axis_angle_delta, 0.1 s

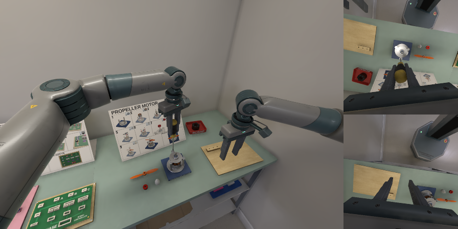R 467 -343 188, 0 0 -100, -16 99 0, 56. L 616 -127 236, 0 1 -100, -46 89 0, 29. Base. Camera 143 -21 667, 80 -17 -57, -20 -98 0

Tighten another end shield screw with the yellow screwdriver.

right position: 0.0 0.0 0.0
left position: 0.2 0.0 0.0; rotation: 0.00 0.00 1.00 38.5; gripper: 1.9
base: 0.0 0.0 0.0
